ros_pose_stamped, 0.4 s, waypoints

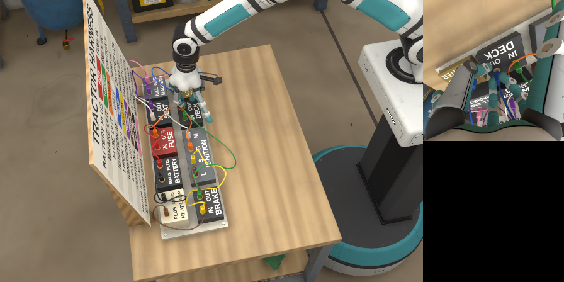R 702 -143 72, 9 1 -100, 98 17 9, 20, tips 0 -18 147, 113 -37 129, 11 14 147, -11 14 147, -113 -36 129. Base. Camera 732 747 1171, -6 -55 -84, -98 18 -5
pose: {position: {x: 0.7016, y: -0.1433, z: 0.0724}, orientation: {x: 0.643, y: 0.765, z: 0.035, w: 0.030}}
gripper: {position: 0.0195}
thumb: {thumb_x: 0.0000, thumb_y: -0.0180, thumb_z: 0.1469}
index: {index_x: 0.1130, index_y: -0.0366, index_z: 0.1291}
middle: {middle_x: 0.0106, middle_y: 0.0141, middle_z: 0.1466}
ring: {ring_x: -0.0112, ring_y: 0.0137, ring_z: 0.1465}
little: {little_x: -0.1128, little_y: -0.0364, little_z: 0.1288}
base: {forward: 0.0000, left: 0.0000, turn_left: 0.000}

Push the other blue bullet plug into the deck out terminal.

pose: {position: {x: 0.6998, y: -0.1427, z: 0.0659}, orientation: {x: 0.642, y: 0.765, z: 0.033, w: 0.027}}
gripper: {position: 0.0040}
thumb: {thumb_x: 0.0000, thumb_y: -0.0183, thumb_z: 0.1468}
index: {index_x: 0.1130, index_y: -0.0365, index_z: 0.1292}
middle: {middle_x: -0.0112, middle_y: 0.0064, middle_z: 0.1352}
ring: {ring_x: 0.0109, ring_y: 0.0070, ring_z: 0.1356}
little: {little_x: -0.1129, little_y: -0.0364, little_z: 0.1288}
